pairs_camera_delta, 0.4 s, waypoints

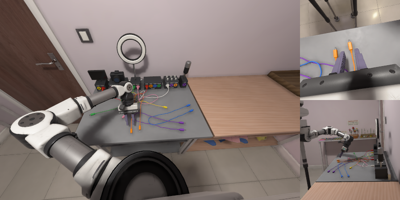R -122 142 624, 7 96 27, -99 9 -8, 26. Base. Camera 1412, 0 -67 -74

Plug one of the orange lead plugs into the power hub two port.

position x=+2 y=+42 z=+14 rotation rx=-0.1 ry=-0.3 rz=-0.3 | base forward=+0 left=+0 turn_left=+0.0
